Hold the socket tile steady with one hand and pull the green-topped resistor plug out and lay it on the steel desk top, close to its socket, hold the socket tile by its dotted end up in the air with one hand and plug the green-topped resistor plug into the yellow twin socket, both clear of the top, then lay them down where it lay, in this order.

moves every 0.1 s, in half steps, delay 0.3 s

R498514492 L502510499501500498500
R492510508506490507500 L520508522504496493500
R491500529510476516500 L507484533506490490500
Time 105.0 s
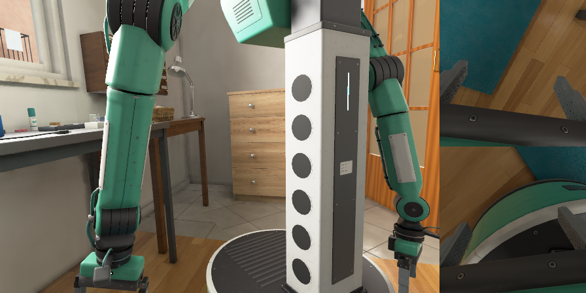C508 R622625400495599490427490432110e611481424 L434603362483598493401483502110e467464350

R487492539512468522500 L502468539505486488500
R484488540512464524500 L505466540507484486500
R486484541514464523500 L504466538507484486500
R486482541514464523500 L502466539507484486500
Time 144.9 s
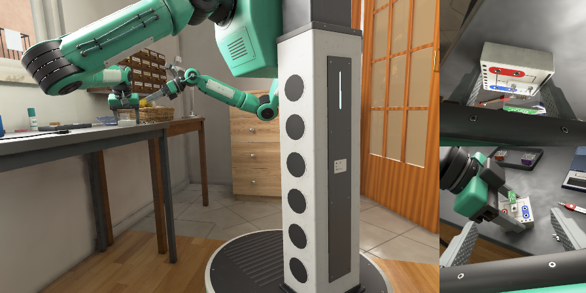C508 R424485520411542481479500598092e558498533 L403508517489584554402500480070e409474388

L495504489500498500500
hold
L495504491
hold
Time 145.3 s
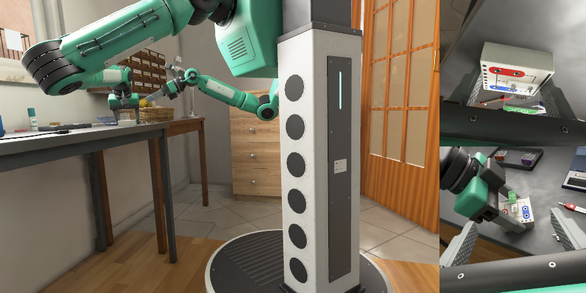C508 R424485520411542481479500598092e558498533 L403508517489584554402500480069e409473388

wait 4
L493502489
hold
L495504489
hold
hold
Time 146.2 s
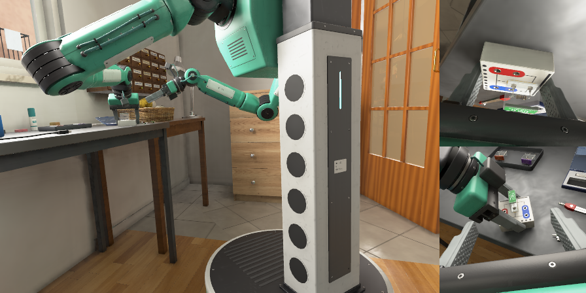C508 R424485520411542481479500598092e558498533 L403508517489584554402500480069e409473388

L490488486502502499500
L482476480502508499500
L467478468499520498500e487498528
L453488457499530498500e489494520
L448496452499534498500e491498519
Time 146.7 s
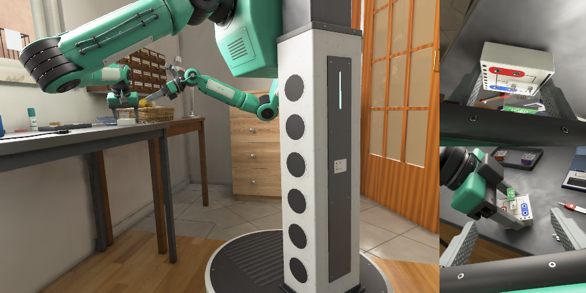C508 R424485520411542481479500598092e558498533 L402506517490583554402500482069e408472388

L451506449499534498500e494508524
L453514446499536498500e494516531
L455520448499538498500
L459526449499536498500
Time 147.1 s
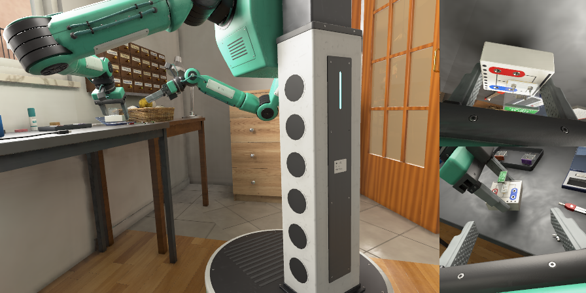C508 R424485520411542481479500598092e558498533 L393503510503584554400500505069e406463382

L462528452499532498500
L472530458498524499500
L485530469498514501500
L494528479500506500500
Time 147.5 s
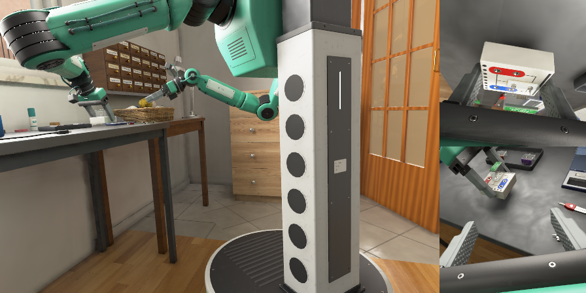C508 R424485520411542481479500598092e558498533 L383504504518583552405500533069e406461380

L499524482
L500516484
hold
hold
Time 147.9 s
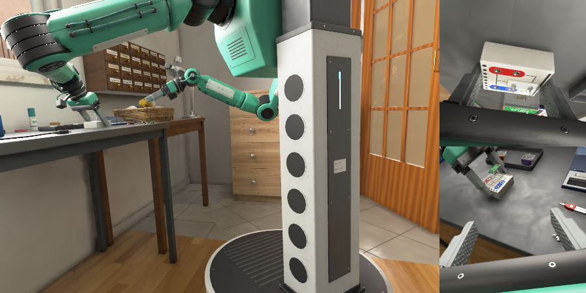C508 R424485520411542481479500598092e558498533 L380509501523583550409500542069e406462381

R498504494 L500512485
L500512485499498498522
hold
hold
hold
